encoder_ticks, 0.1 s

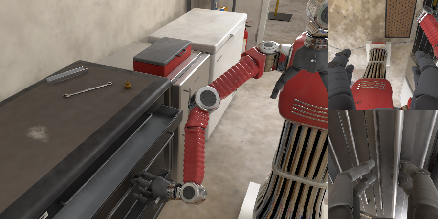R joints 83 31 -124 54 -138 94 -45, 607 -561 714, 0 -96 -30, 0 -30 96, 31, tips 18 -24 147, 18 24 146, -18 24 146, -18 -24 147. L joints 138 0 -97 69 -50 98 -20, 464 -84 1139, 0 0 -100, 0 -100 0, 126, tips 18 74 147, 18 -74 147, -18 -74 147, -18 74 147. Torso joints 321. Camera 1300 -103 1558, -77 -37 -52, -44 90 0
2997,2396,641,2661,483,3121,1536,31,18,-24,147,18,24,146,-18,24,146,-18,-24,147,3616,2042,946,2830,1476,3165,1817,126,18,74,147,18,-74,147,-18,-74,147,-18,74,147,321

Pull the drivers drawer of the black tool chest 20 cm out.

2995,2383,643,2666,487,3135,1542,17,18,-24,147,18,20,145,-18,19,145,-18,-24,147,3616,2042,946,2829,1475,3166,1816,126,18,74,147,18,-74,147,-18,-74,147,-18,74,147,321
